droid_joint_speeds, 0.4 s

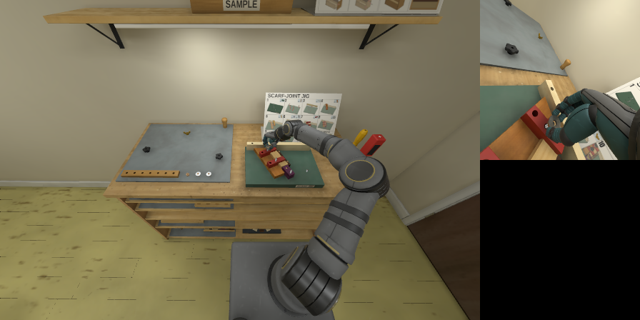R joints 46 58 63 81 -44 35 -13, 622 12 966, 2 1 -100, 87 50 2, 19, tips 13 22 104, 20 54 106, 5 54 106. Torso joints 575. Base. Head 0 49. Camera 18 158 1545, 66 0 -75, 0 -100 0

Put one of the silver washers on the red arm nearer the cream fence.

[-0.01, 0.01, -0.01, 0.01, -0.01, -0.02, 0.00, 0.94, 0.000, 0.000, 0.000, 0.000, 0.000, 0.000, 0.000, 0.000, 0.000, 0.000, 0.000, 0.000, 0.000, 0.00, 0.00]
